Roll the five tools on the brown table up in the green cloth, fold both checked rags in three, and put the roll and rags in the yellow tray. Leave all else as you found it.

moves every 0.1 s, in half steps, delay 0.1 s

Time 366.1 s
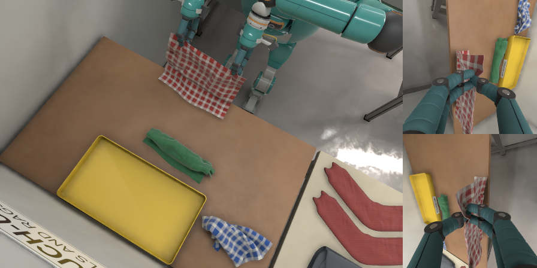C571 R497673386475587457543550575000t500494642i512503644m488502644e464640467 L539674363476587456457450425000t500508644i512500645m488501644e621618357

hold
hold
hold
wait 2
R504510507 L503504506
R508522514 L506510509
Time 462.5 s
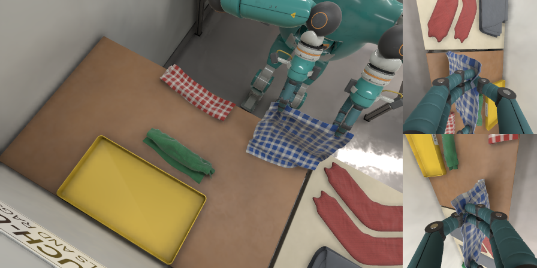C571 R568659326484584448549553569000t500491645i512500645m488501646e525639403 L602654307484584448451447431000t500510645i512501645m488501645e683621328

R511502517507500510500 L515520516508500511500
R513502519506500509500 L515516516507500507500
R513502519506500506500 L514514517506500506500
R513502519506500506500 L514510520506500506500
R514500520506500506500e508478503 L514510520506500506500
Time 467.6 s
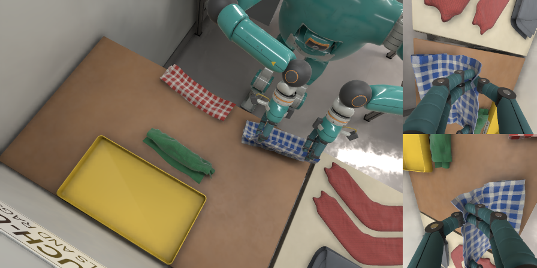C571 R561691313482587454531550581000t500491645i512499645m488501646e526647399 L598692299482587454469451419000t500510644i512501645m488502645e683638321

hold
hold
hold
R497506497499498499500 L497504500500498500500
R494510494499496499500 L494508500500496500500
R492512494500496500500 L493512498500494500500
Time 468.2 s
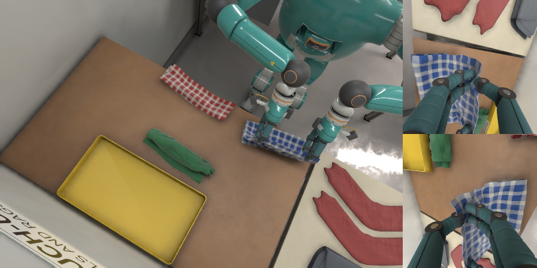C571 R560692312483587453531550581000t500492645i512499645m488501646e526648399 L598692299483587454469450419000t500510644i512501645m488502645e683638321

R492512494500496500500 L494512500499494501500
R496514499 L497514503
R501514504 L500514506
R504514507 L503514506
R504514507 L503514509
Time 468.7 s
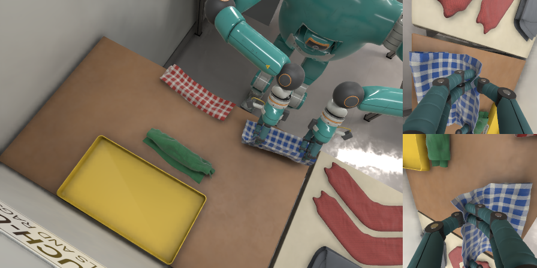C571 R560695312484587453529550582000t500492645i512499645m488501646e524650400 L597696300484586452472450418000t500510644i512501645m488502645e681639320

R504516513 L504516513
R505518517 L505520517
R505520520497500500500 L507520518497500500500
R507520521 L508520520
R507522521 L507522521
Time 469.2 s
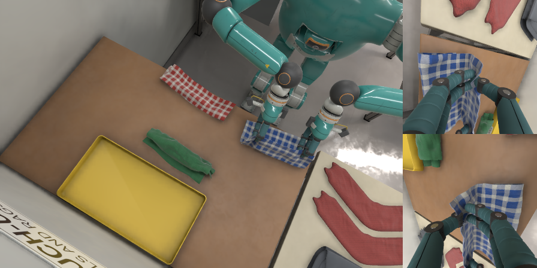C571 R561700316484586452529551581000t500492645i512499645m488501646e522652402 L599701304483586452472449419000t500510644i512501645m488502645e681641320

R508520520 L508522520
R508520520499500501500 L508522520499500501500
R507522521 L507520518
R507522521 L505520520
R507520518 L507522521e497500500
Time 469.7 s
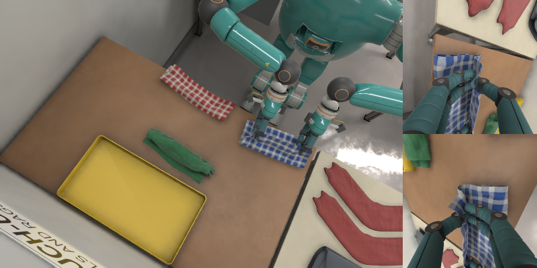C571 R563706322483586451529552581000t500492645i512499645m488501646e520654404 L600706309483585451472448419000t500510644i512501645m488502645e682643319

R507520518499500501500 L507522521497500500500
R507520521 L505518520
R505516517496500501500 L505516517497500500500
R504508513493500501500 L504510513496500501500
R506506511493500501500 L506506511494500503500
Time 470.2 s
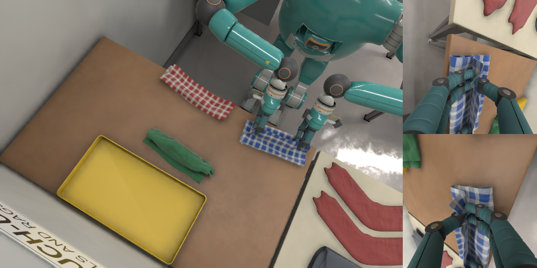C571 R565711327482584449528554579000t500492645i512499645m488501646e518657405 L602711315483584449473446420000t500510644i512501645m488502645e680644319

R506506511494500503500 L506506511494500503500
L501504507496500501500t500477487
R500502503 L500502503
hold
hold
hold
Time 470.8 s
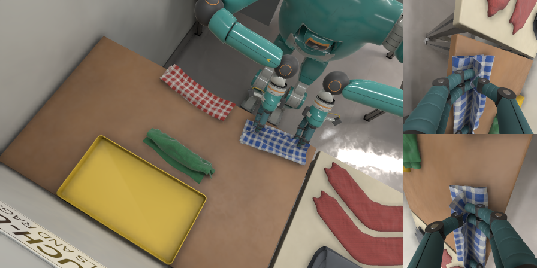C571 R565711329481582446527557577000t500492645i512499645m488501646e517658406 L603712316481582446473443423000t500510644i512501645m488502645e680645319

R501500501509500497500i500485491 L501500501509500497500m500517490
R500500503518498493500t500518490i500490494m500488493 L501500504517500495500t500483491i500510494m500510493
R501498504521498493500t500506497i500503499m500501498 L501500504523500492500t500494497i500498499m500497498
R501500504521500493500t500499500i500509501m500508500 L501500504523500492500t500501501i500490502m500489501
R501500504523500492500t500494501i500514502m500513501 L501500504523500492500t500505501i500486502m500485502
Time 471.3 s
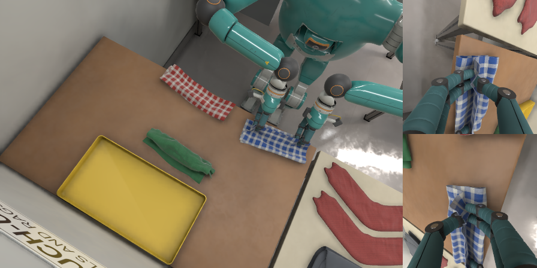C571 R566712330485589457529546584000t500492644i512501645m488502645e518657405 L603712317485589457471454416000t500509644i512499644m488499645e681645319

R501498504521498493500i500512502 L501500504521500493500i500487502m500486502
R501498504518498493500t500492501i500511501m500509501e507490493 L503500503518500493500t500506501
R501500504516500493500t500496500i500505500m500504500 L503498503517500495500
R501500504514500495500t500497500m500502500 L501498504514500495500t500503500
R501498504516500496500t500498500i500502500m500502500 L501500504514500495500t500503500i500498500
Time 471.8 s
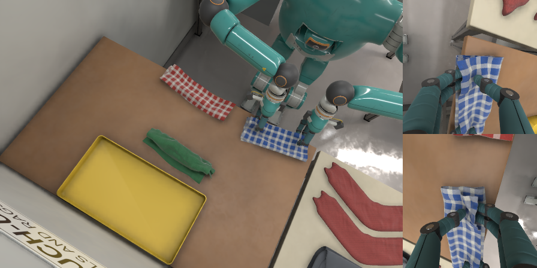C571 R566712331491596473531529591014t500484645i512516646m488515646e521655403 L604712319491596473469472409014t500516646i512485647m488484647e682645319

R501496504516500496500t500498500 L501500504514500495500m500499500
R501498504513500496500i500501500 L501498504513500496500
R501500501509500497500 L500498503509500497500
hold
hold
